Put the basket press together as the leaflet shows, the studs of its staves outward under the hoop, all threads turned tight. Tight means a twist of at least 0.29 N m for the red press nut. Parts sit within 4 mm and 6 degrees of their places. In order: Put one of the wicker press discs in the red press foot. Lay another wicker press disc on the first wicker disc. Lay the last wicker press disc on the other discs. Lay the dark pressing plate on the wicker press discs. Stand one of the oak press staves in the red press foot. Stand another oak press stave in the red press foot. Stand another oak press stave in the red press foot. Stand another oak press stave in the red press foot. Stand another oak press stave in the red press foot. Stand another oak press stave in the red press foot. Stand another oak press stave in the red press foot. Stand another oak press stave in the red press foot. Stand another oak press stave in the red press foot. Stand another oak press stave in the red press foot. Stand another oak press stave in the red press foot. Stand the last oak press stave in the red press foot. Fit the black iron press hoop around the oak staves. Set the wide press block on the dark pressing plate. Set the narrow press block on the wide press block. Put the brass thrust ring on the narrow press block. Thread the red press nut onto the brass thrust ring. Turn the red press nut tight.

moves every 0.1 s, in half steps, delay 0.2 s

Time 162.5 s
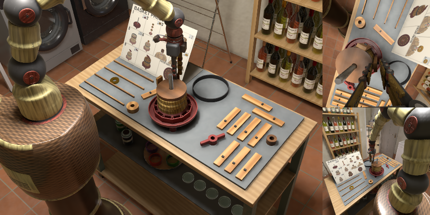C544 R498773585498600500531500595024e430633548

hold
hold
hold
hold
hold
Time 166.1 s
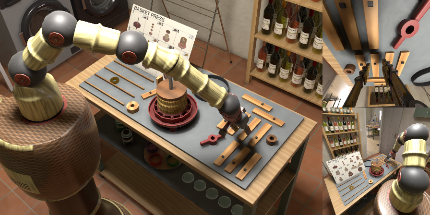C544 R565808529531588535425499566039e461681510

R504504496500500498500
R502512496
R500518498
R496522500
R496520500
R496512500
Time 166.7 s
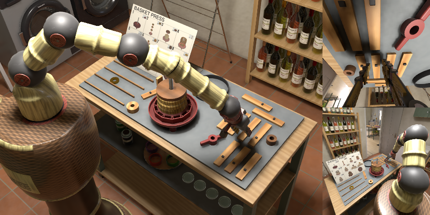C544 R566811529531588535425500566039e463685509

hold
R496498500500500500481
hold
R498500500
Re496520504
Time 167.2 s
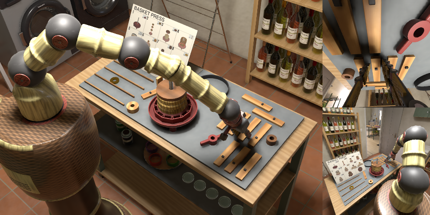C544 R566814529531588536425499566039e463686509

hold
hold
hold
hold
hold
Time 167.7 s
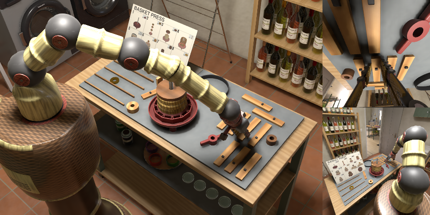C544 R566814529531588536425499566029e463687509

hold
hold
hold
R496470500
R494438500500502502500
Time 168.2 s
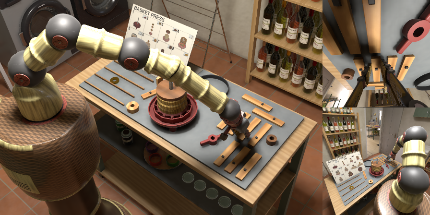C544 R566814529531588536425499566029e463687509

R478410502500512520500
R449406506501526542500
R429414508499536558500e511444515
R421424510501542566500
R421438512502542570500
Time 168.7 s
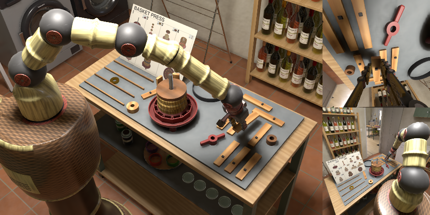C544 R558796530515593532438483577029e461671511

R427444512502544570500
R429452510502544570500
R433454511502544570500
R437454511502542570500
R441456511502544570500
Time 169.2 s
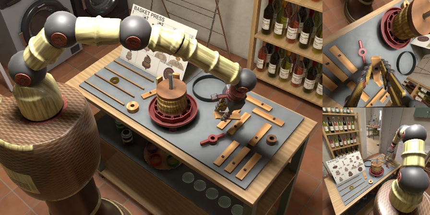C544 R541783533472589536489460591029e467671511

R443456511502544570500
R443456509502544570500
R443454509504544571500
R443452509504544571500
R441452509503542566500
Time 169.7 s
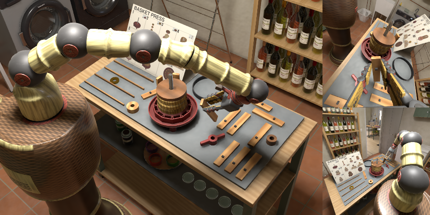C544 R527773536443562554546469583029e473681506

R439456513503536558500
R442476525503524540500
R451498532502512520500
R468508529
R483504517
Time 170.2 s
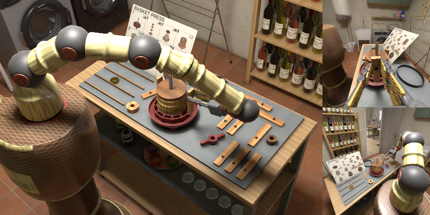C544 R514767541439536571574493567029e472680502

hold
hold
R496494498
hold
hold
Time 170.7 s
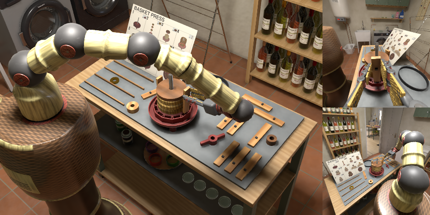C544 R512768543439535571574493567029e471679503

hold
hold
hold
R496496498
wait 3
R494508505
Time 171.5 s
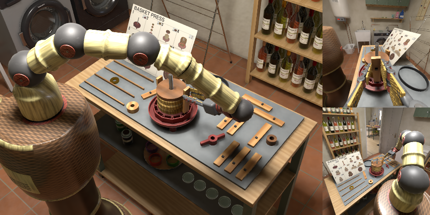C544 R512768543439535571574493567029e471679503

R489518509502502500500
R489520509
R492512505
R494508503
R494504502
hold
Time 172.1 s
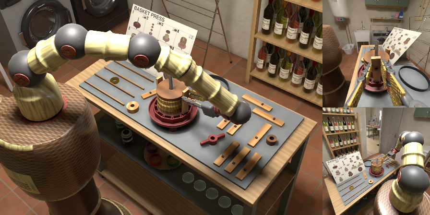C544 R511772545439535572574493566029e472681504

R496498500
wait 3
R496496500
R496496498
R497496494
R495496490
R495496490
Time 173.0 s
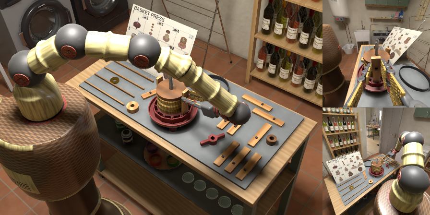C544 R510773545439535572574493566029e472681504

R495498492
R496500498498500498500
R496502502494500498500
R493502507492500497500
R493500509492500497500
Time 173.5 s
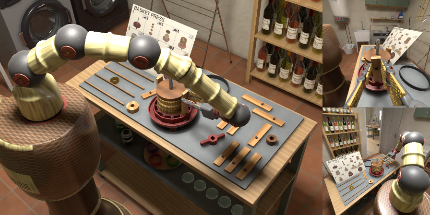C544 R510773543440535572575492566029e472681503

R493500509492500497500
R495500510492498497500
R495504508492500499500
R495504508494500500500
R495504508494500498500
